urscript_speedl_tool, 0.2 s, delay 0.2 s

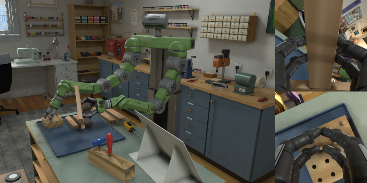R -620 672 1647, -49 87 -9, -18 0 98, 0, tips 18 -7 146, 18 6 146, -18 10 147, -18 -11 147. L -333 527 1421, -96 11 -26, -24 -80 55, 42, tips 18 30 145, 18 -29 144, -18 -29 144, -18 29 145. Base. Camera 747, 0 28 96, 100 -2 0

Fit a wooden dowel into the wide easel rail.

speedl(in_tool([0.000, 0.000, 0.000, 0.00, 0.00, 0.00]), a=5) # right
rq_move(230) # right
set_thumb([0.000, -0.016, 0.000]) # right
set_index([0.000, 0.021, -0.001]) # right
set_middle([0.000, 0.021, 0.005]) # right
set_ring([0.000, -0.020, 0.005]) # right
speedl(in_tool([0.000, 0.000, 0.000, 0.00, 0.00, 0.00]), a=5) # left
rq_move(199) # left
set_thumb([0.000, 0.000, 0.000]) # left
set_index([0.000, 0.000, 0.000]) # left
set_middle([0.000, 0.000, 0.000]) # left
set_ring([0.000, 0.000, 0.000]) # left
set_base([0.000, 0.000, 0.00])
